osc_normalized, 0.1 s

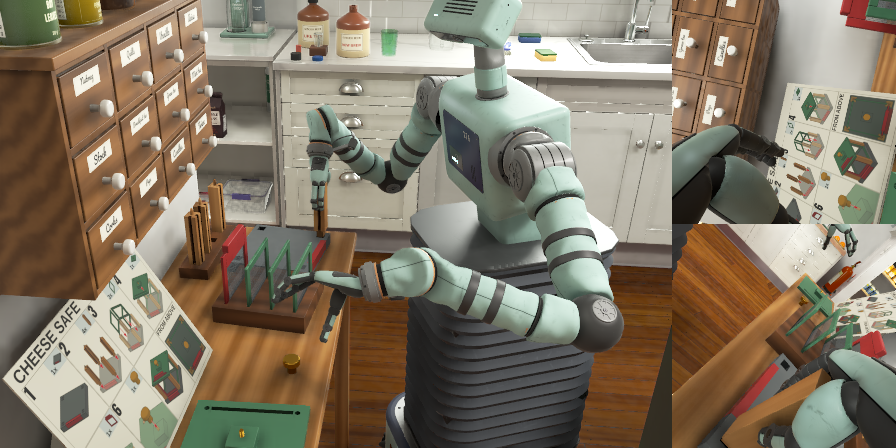R 375 -229 859, -3 0 -100, 43 90 -1, 21, tips 11 23 104, 16 57 105, 3 57 105. L 543 351 939, 69 16 -71, -64 58 -50, 81, tips 13 10 103, 18 -89 104, 3 -90 105. Base. Camera 712 1263 1583, -22 -86 -45, -97 24 0

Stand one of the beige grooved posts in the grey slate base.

[-0.001, 0.001, -0.021, 0.000, 0.000, 0.000, 0.85, 0.000, 0.000, 0.000, 0.000, 0.000, 0.000, 0.000, 0.000, 0.000, 0.000, 0.000, 0.000, 0.000, 0.000, 0.000, -1.00, 0.000, 0.000, 0.000, 0.000, 0.000, 0.000, 0.000, 0.000, 0.000, 0.000, 0.000, 0.000]
